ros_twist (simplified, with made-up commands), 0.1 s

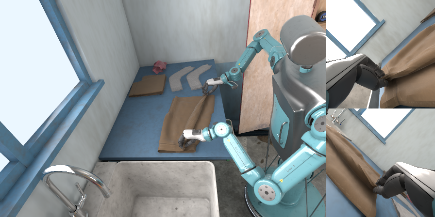R 479 -338 890, 52 5 -85, 84 9 53, 0, tips 17 36 125, 21 50 125, 4 47 125. L 604 93 886, 53 1 -85, -85 0 -53, 1, tips 15 -32 125, 21 -49 125, 3 -49 126. Base. Camera 487 735 1634, 21 -77 -61, -98 -13 -17

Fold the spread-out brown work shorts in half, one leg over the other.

right_twist: {linear: {x: -0.011, y: -0.005, z: -0.003}, angular: {x: 0.01, y: 0.00, z: 0.08}}
right_gripper: {position: 0.022}
right_thumb: {thumb_x: -0.012, thumb_y: -0.188, thumb_z: 0.020}
right_index: {index_x: 0.006, index_y: 0.165, index_z: 0.001}
right_middle: {middle_x: -0.003, middle_y: 0.112, middle_z: 0.001}
left_twist: {linear: {x: 0.000, y: -0.002, z: 0.008}, angular: {x: 0.00, y: 0.00, z: 0.00}}
left_gripper: {position: 0.023}
left_thumb: {thumb_x: -0.010, thumb_y: 0.189, thumb_z: 0.020}
left_index: {index_x: -0.002, index_y: -0.143, index_z: 0.011}
left_middle: {middle_x: 0.003, middle_y: -0.144, middle_z: 0.000}
cmd_vel: {linear: {x: 0.000, y: 0.000}, angular: {z: 0.00}}
